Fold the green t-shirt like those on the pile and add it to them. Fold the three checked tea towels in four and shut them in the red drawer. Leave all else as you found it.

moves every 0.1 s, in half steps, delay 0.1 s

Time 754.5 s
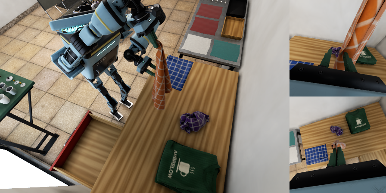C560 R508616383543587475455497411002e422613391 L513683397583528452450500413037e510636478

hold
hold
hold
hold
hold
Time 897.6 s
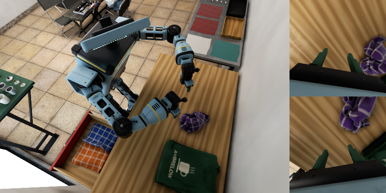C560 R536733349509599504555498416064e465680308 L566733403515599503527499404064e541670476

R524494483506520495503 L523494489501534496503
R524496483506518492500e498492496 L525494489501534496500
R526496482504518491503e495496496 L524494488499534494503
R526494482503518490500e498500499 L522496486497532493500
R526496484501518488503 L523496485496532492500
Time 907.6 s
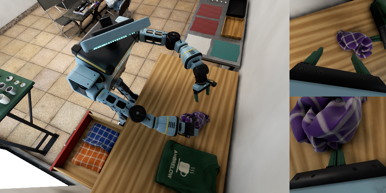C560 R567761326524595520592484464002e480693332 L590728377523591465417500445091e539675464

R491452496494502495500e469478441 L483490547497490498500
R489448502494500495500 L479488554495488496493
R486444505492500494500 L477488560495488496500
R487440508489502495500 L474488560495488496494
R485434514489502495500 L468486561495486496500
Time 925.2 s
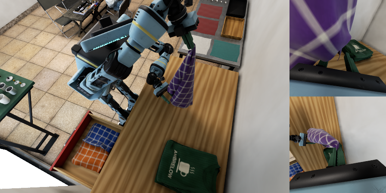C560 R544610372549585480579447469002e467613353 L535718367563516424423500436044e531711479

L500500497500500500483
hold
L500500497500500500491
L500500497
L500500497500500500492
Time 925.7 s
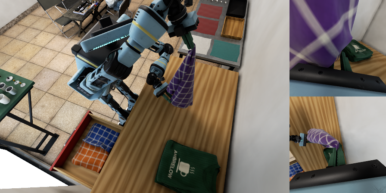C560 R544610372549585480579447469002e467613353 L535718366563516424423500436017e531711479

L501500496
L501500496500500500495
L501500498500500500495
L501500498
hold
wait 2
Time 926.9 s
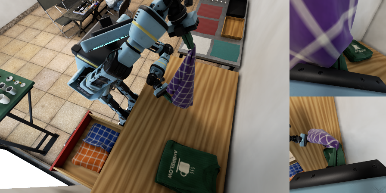C560 R544610372549585480579447469002e467613353 L535718365563516424423500436002e531711478

R509500487 L483496527503518502500
R512502484 L483494534503520502500
R512502484500500497500 L484496533503520502500e513472551
R510502483 L483496530503520502500
R507502483498500499500 L485494531505520504500
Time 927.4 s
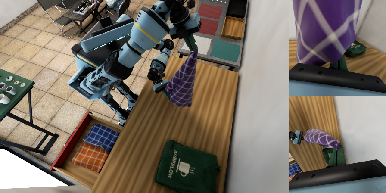C560 R547610369550584481578446469002e468614352 L532717372551519416415500448002e533707489

R503500485498500499500 L497490535506520502500
R499498487 L509486539506522502500
R499498487 L514486539506524502500
R498498486 L514484539506524502500
R498498486 L514484539506522502500e501432557
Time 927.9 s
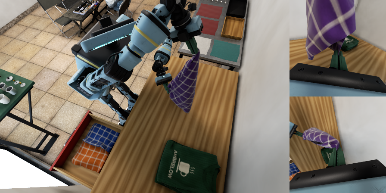C560 R548610365551584480578446469002e468614350 L531715382533524409406501466002e535696506

R496498485 L514482539508522503500e497428552
R496498485 L514482539508524503500e492428549
R498496486 L515482541507522500500
R495500486 L515478538508518499500
R487500488503500500500 L514472535511516498500
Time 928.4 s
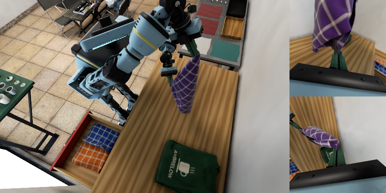C560 R547610361551584480578446469002e467614347 L535710393512531406401501487002e534677520

R484500488503498500500 L515468533512514497500
R485500487 L515468533514512495500
R487500488502498501500 L515470533514512495500
R485500489 L517468534514512495500
R484500488503498500500 L519464538514514495500e462396488
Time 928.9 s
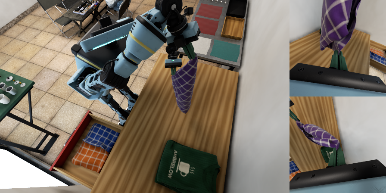C560 R543610358551584482578446469002e465615341 L539702403501541409400504500002e529648523

R485500487 L517466537512512497500e466436503
R488500489 L514472532512510497500e476472512
R490498493502500501500 L512478528511510495500e484488516
R489498492 L514474532511512495500e484490516
R485500487503498500500 L518468540515514496500e481488516
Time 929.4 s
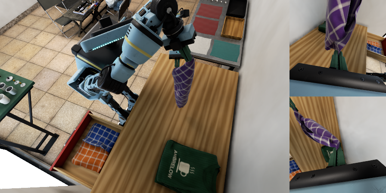C560 R539610355551585484579447469002e463616336 L544693412494550414401508512002e521633525

R485500487e485500479 L515472533512512497500e485488514
L507486515507506497500e494494505
L500498503
hold
hold
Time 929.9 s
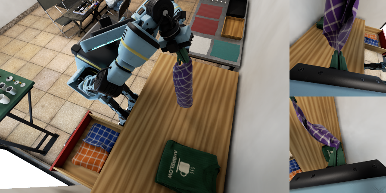C560 R537609353551585486579447469002e460616332 L547688419488558419402509520002e518631528

hold
hold
L500498497
L500498497
hold
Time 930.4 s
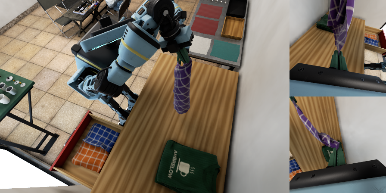C560 R537610353551585485579447469002e460616332 L547688419488558419402509520002e518631527

hold
hold
hold
hold
hold
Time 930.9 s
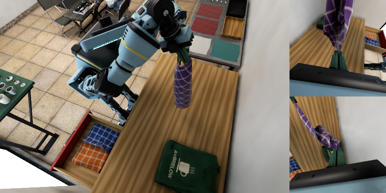C560 R537610353551585485579447469002e460616332 L547688419488558419402509520002e518631527

hold
hold
hold
hold
hold
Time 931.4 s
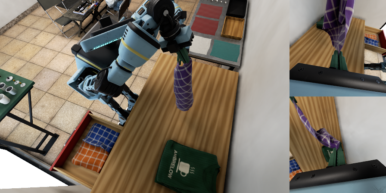C560 R537610353551585485579447469002e460616332 L547688419488558419402509520002e518631527

hold
hold
hold
hold
hold
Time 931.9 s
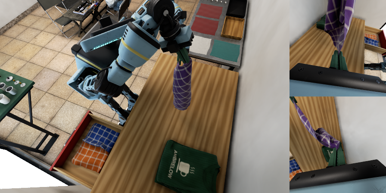C560 R537610353551585485579447469002e460616332 L547688419488558419402509520002e518631527

hold
hold
hold
hold
hold
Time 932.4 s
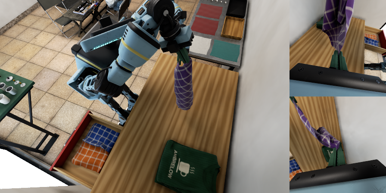C560 R537610353551585485579447469002e460616332 L547688419488558419402509520002e518631527

hold
hold
hold
hold
hold
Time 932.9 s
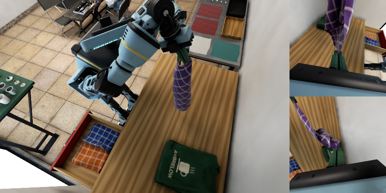C560 R537610353551585485579447469002e460616332 L547688419488558419402509520002e518631527

hold
hold
hold
R490514493502500501500 L503484512506502495500e489490505
R479528485503498502500 L508466523514504488500e481484509
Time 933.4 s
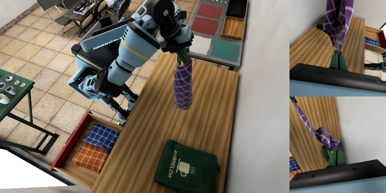C560 R537610353551585485579447469002e460616332 L547688419488558419402509520002e518631527

R474532481503498502500 L508460526518506486500e483490513
R474530481503498502500 L508462526518506486500e489502515
R477530484505498504500 L510464527518506486500e494508515
R477532484 L512462528518504486500e496508512
R477530484503498502500e477514464 L510462527518504486500e495502506
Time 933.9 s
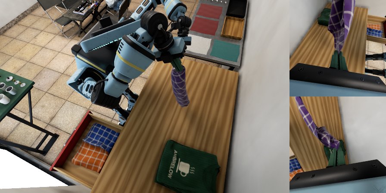C560 R531618348550586489580450468002e457622321 L549678426493570429405518527002e515630531

R476532482505498504500e470508466 L510462527518506486500e496498502
R474530481e472512467 L508462526518506486500e497496500
R476532482503500502500e479520468 L508464526517504487500e497496500
R479544488505498504500e482528467 L506472519515500486500e498494499
R481554492506498505500 L502482511515496486500e498492496
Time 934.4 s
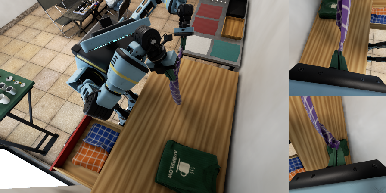C560 R524627343548587492582452467002e450626311 L552668433501581442410525535002e514630532

R480558493506498505500 L499488509517494487500e499492494
R480558493505498504500 L499488509517494487500e500494493
R480558493504498505500 L497488510515494489500e500494493
R480558493505498506500 L497488510515494489500e503494492
R479556492506498505500 L499486509517494487500e504494491
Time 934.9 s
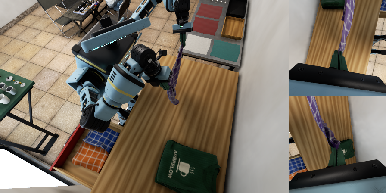C560 R519643341545589497584457467002e445636302 L552664436514588455411531534002e513628531

R479558492505498504500 L499488509517494487500e505494489
R480560493505498504500 L499488509515494486500e504496491
R482552494505498504500 L499486509514494488500e504496491
R488534496 L500494507509496494500
R496508499502500501500
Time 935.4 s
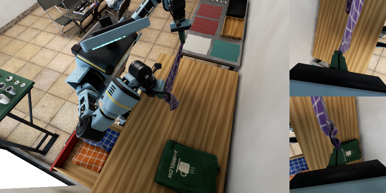C560 R513658339541591502586462466002e438645295 L552660439527591469414537534002e515627528

R500500500
hold
hold
hold
hold
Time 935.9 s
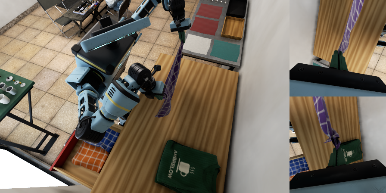C560 R513660339541591503586462466002e438646295 L552660439528591471414537534002e515626527

hold
hold
hold
hold
hold
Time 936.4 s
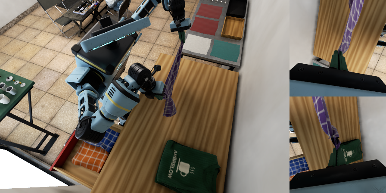C560 R513660339541591503586462466002e438646295 L552660439528591471414537534002e515626527

B496500501
B485500502
B470500503
B456501504
B448501504
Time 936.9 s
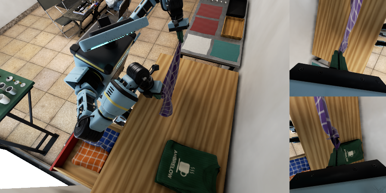C560 R509660342540591503587463466002e433646297 L548660442527592471413537534002e508626530

B446501505
B449501505
B458500504
B472500502
B488500501
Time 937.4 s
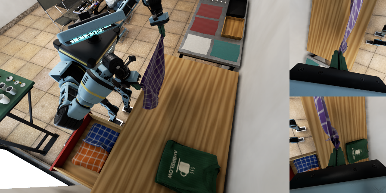C560 R483659355541591504587462468002e410646309 L520659456529591471413537532002e481626543

R511504495500500503500
hold
hold
hold
hold
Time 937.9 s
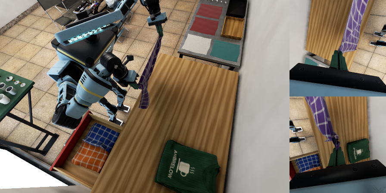C560 R482660356540592504587463468002e408646310 L519660457528592471413537532002e479626544

hold
hold
hold
L499500502
hold
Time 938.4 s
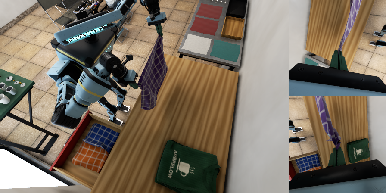C560 R481660356540591504587463468002e408646310 L518660457528591471413537532002e478626544

L500500500
hold
hold
hold
hold
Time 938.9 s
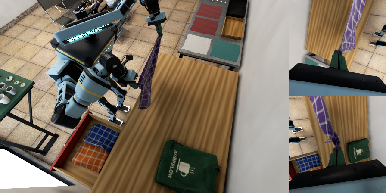C560 R481660356540591504587463468002e407646310 L518660457528591471413537532002e478626544

hold
hold
hold
hold
hold
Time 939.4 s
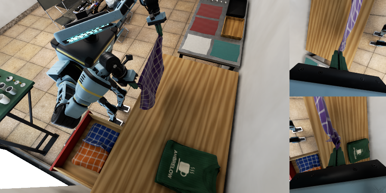C560 R481659356540591504587463468002e407646310 L518660457528591471413537532002e478626544

hold
hold
hold
hold
hold
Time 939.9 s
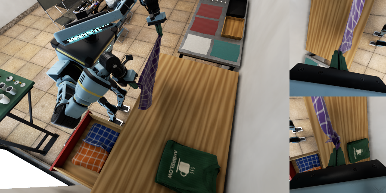C560 R481659356540591504587463468002e407646310 L518660457528591471413537532002e478626544

hold
hold
hold
hold
hold
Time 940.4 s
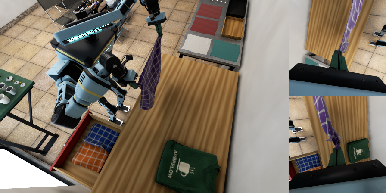C560 R481659356540591504587463468002e407646310 L518660457528591471413537532002e478626544

hold
hold
hold
hold
R483500500502500504500 L485500504502500504500e503506502
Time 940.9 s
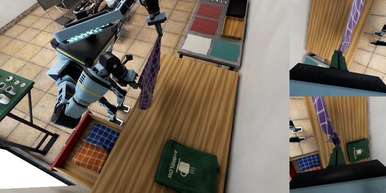C560 R481659356540591504587463468002e407646310 L518660457528591471413537532002e478626544

R464502501503502507500 L467502511504500508500e506514505
R453504503503502510500 L458506514507502510500e508518506
R448506504503502512500 L453508518508502513500e509518504
R442506505504502515500 L450510521509502514500e508518506
R440508508506502516500 L448512521508502516500e508518506
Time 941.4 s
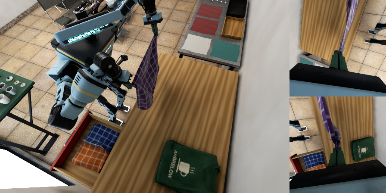C560 R471660357535594506589469466002e403646308 L509661460521595475411529534002e480630546

R436514510506502516500 L442518525508500516500e509526511
R432518512506500516500 L438522527508500516500e509532514
R431524517507500517500 L440528528506500516500e507534515
R433532521507500517500 L447534526506500516500e502530518
R450542518506500516500 L463542520507500515500e499522514
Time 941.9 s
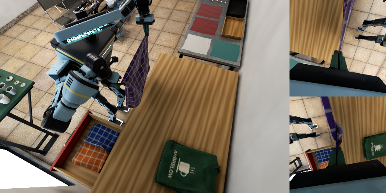C560 R453665360521597511592484464002e396648305 L493666467507598482408514536002e482637549

R469550509506500516500 L481552513506500512500
R482560502505500514500 L490560507505500511500
R490568500503500510500 L495566504503500510500
R496568499503500507500 L499564502503500507500
R498562499501500506500 L503558502
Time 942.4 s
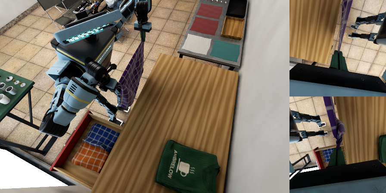C560 R445680363508598515593498464002e392655303 L487681470497599486407502536002e483644552

R502558497 L506552499
R507552497e489514495 L507548497
R508544496e491510496 L510542497
R508536496e495512496 L510534497
R507524497e501510498 L506522499
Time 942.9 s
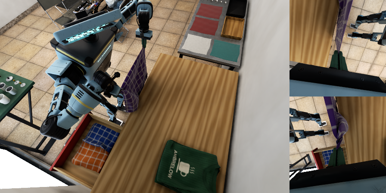C560 R446694363506598516593500463002e390660302 L488694470495599487407500536002e484650553

Re501506498
hold
hold
hold
hold
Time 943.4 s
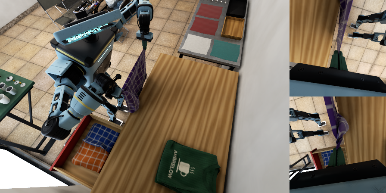C560 R446697363506598516593500463002e390662301 L488697470495599487407500536002e484651553

hold
hold
hold
hold
hold
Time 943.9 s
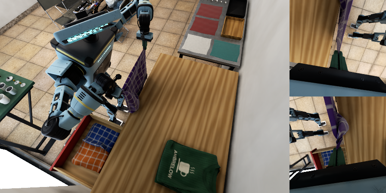C560 R446697363506598516593500463002e390662301 L489697470495599487407500536002e484651553

hold
hold
hold
hold
hold
